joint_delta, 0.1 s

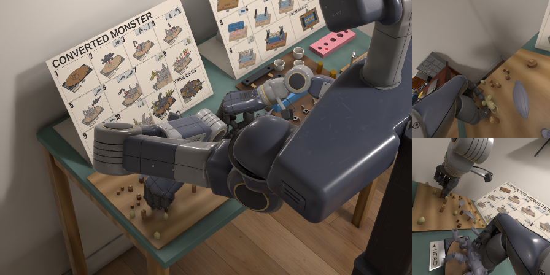R joints 76 27 -98 99 60 -46 -36, 453 -64 72, 17 30 -94, 61 71 34, 0, tips 21 44 80, 18 46 124, 6 43 74, -10 40 66, -22 39 59. L joints 21 75 -122 91 60 -98 164, 410 190 35, 1 5 -100, -12 -99 -5, 10, tips 15 -29 125, 15 -65 125, 7 -44 74, -9 -40 66, -21 -39 60. Torso joints 649. Base. Camera -402 787 1345, 50 -46 -73, -66 -75 1

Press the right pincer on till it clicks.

R485504517518482483529500t500500500i498507502m500500500r500500500l501500500 L501501500503500499502500t500500500i500501500m500500500r500500499l500500500 B500500500
